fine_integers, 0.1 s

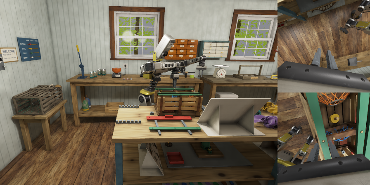R 368 -132 1050, 7 -6 -100, 76 -65 9, 32. L 360 430 1092, 0 0 -100, -94 -33 0, 19. Base. Camera 1167 -1369 1403, -70 66 -28, 69 73 1
36812,-13247,105005,27776,12811,517,3192,36012,42979,109190,25635,-18150,-23,1888,0,0,0

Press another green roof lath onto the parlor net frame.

37290,-13020,105009,28449,13124,28,3192,36001,42952,109198,25636,-18149,-24,1888,-1,4,4
